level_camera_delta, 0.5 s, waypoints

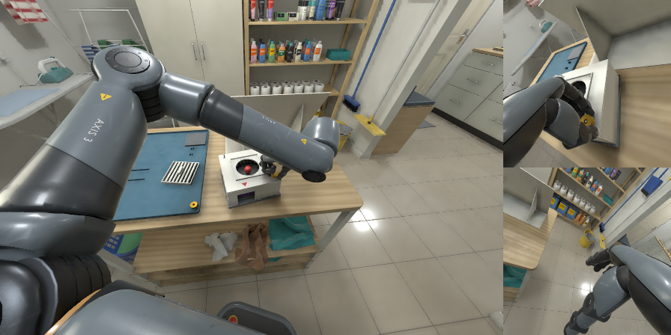R 488 141 133, 0 100 1, 25 -1 97, 96, tips 17 -13 122, 29 106 123, 6 107 125, -18 107 121. L 77 406 375, 1 100 0, 78 -1 -63, 15, tips 17 -30 123, 25 -61 124, 6 -63 123, -13 -40 61. Base. Head 15 45. Camera 512, 0 71 70, 100 0 0

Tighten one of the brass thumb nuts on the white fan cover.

R499499500500500500500t500500500i500500500 L498498500501580500485t501480493i499509497m500508497r500499496 B500500501
